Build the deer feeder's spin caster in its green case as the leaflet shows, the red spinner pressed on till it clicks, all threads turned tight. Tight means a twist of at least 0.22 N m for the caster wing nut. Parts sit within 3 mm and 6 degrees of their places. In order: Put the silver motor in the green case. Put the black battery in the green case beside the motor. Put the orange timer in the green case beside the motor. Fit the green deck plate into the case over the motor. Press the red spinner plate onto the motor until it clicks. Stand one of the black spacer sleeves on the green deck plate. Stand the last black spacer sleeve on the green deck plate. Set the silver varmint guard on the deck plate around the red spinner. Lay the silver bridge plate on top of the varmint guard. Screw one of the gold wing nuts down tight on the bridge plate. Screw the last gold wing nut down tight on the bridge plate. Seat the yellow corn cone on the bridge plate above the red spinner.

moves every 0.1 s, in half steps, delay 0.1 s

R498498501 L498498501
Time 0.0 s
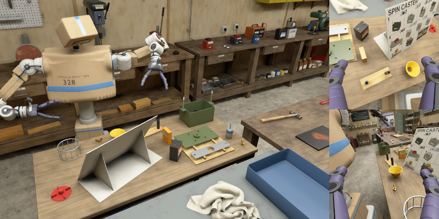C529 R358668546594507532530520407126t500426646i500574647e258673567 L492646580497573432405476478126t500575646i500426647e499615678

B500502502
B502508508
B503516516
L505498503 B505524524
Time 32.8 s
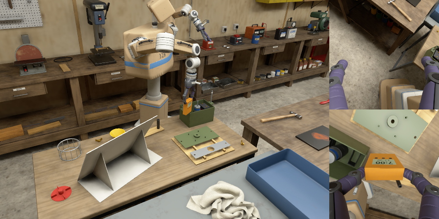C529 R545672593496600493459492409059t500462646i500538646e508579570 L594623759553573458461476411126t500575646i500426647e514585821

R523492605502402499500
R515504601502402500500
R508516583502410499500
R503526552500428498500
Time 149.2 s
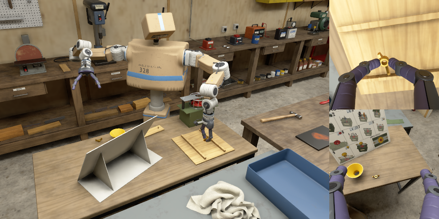C529 R391652584517557420402500480126t500426646i500574647e349632678 L562712543501600500465500594012t500515645i500486645e585625588

L390486511501534502500e424486481
L391486513500534500500e422478482
L393484516500532500500e421478486
L389484523500534502500
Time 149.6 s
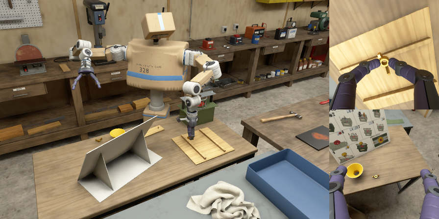C529 R391652584517557420402500480126t500426646i500574647e349631678 L539710545501600501489499599012t500515645i500487645e570621584

L392484526500534502500
L393484530500534502500
L394484537502536500500
L398486542502536500500
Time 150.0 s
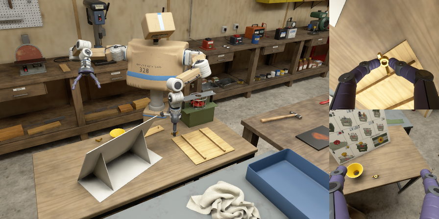C529 R391652584517557420402500480126t500426646i500574647e349631678 L514707552501600501517499599012t500515645i500487645e555620584

L408490545500538502500
L419494543500536502500e435494512
L444502533500530502500e452496510
L467508523501524502500
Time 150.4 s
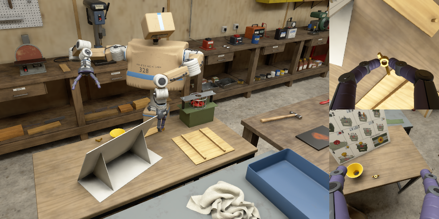C529 R391652584517557420402500480126t500426646i500574647e349631678 L499707559501600501537499593012t500515645i500487645e542619586

L489506512501514502500
hold
L503498503
hold
hold
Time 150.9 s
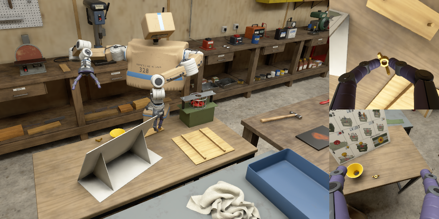C529 R391652584517557420402500480126t500426646i500574647e349631678 L498708560500600501543499590012t500515645i500487645e541619586

hold
L506498501
L508498502
hold
hold
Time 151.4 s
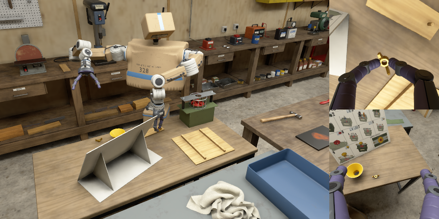C529 R391652584517557420402500479126t500426646i500574647e349631678 L498708560500600501543499590012t500515645i500487645e542619586

hold
R503494503 L501494502
R503484503e501496494 L501486502e494502500
R503472503e502484492 L503472503e496498499
R504458501e500468492 L506460501498500500500e496486499
R504448501e501460490 L503450503e494476500
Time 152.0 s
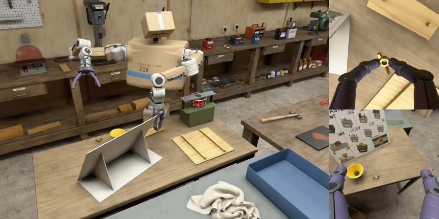C529 R391648584517557420402500479126t500426646i500574647e349628677 L498704560500600501543499590012t500515645i500487645e542618586

R503438503e502456486 L503440503e493466502
R503442503e501460488 L503442503e491466502
R503452503e502462492 L503452503e491468502
R504452501e501458494 L501452504e491464502
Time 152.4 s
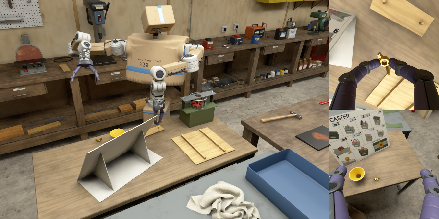C529 R391636584517557420402500479126t500426646i500574647e350619676 L498692560500600501543499590012t500515645i500487645e542611586

R503446503e501456494 L503448503e491456502
R503448503e501456494 L503450505e491454502
R503450503e501456494 L503450503500500500500e491452502
R504450501e501456496 L503450503e491452502
